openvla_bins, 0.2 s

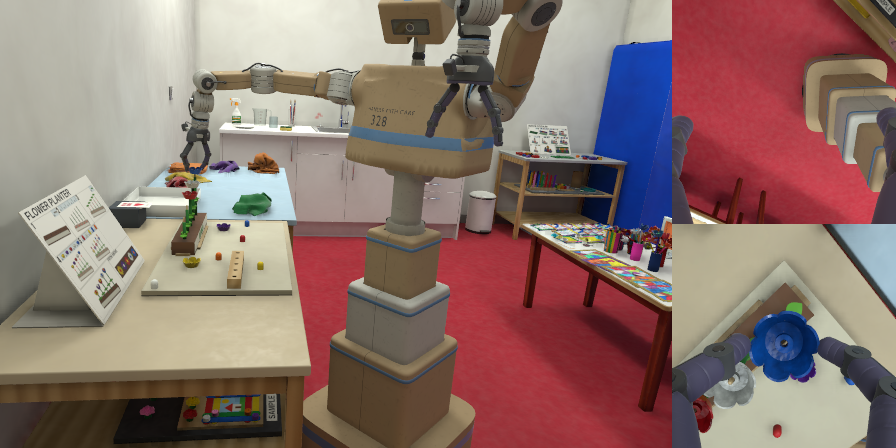R -508 -207 1820, -22 90 38, 60 -18 78, 47, tips 0 -32 146, 0 32 147. L 250 -176 995, -5 96 27, -74 -22 63, 126, tips 0 75 146, 0 -74 147. Base. Camera 562, 5 -96 -27

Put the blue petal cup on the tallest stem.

128 132 128 128 128 128 90 128 128 128 128 128 128 128 128 128 128 128 128 255 128 128 128 128 128 128 128 128 128
